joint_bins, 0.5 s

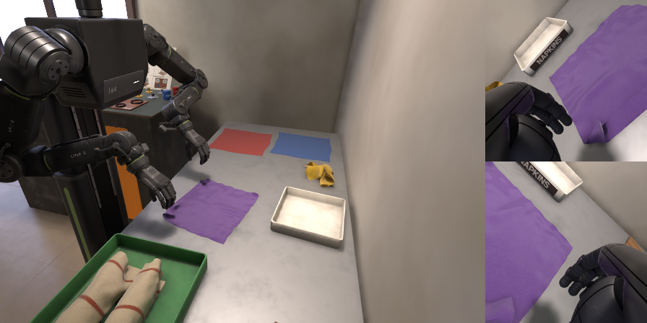R joints -34 12 -20 139 -20 -69 29, 293 -148 889, 2 0 -100, 100 -9 2, 44, tips 13 11 105, 18 68 105, 3 68 106, -11 68 102, -23 70 91. L joints 25 55 -86 139 -9 -75 77, 286 119 889, 2 -1 -100, -97 26 -2, 44, tips 13 -11 104, 17 -68 105, 3 -68 105, -11 -68 102, -23 -69 91. Torso joints 831. Base. Camera 678 -727 1383, -21 85 -48, 97 25 3

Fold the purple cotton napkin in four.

158 126 123 97 126 125 145 139 128 128 128 128 128 128 128 128 128 128 128 128 128 128 128 149 105 140 82 159 149 118 140 128 128 128 128 128 128 128 128 128 128 128 128 128 128 128 129 128 128 128
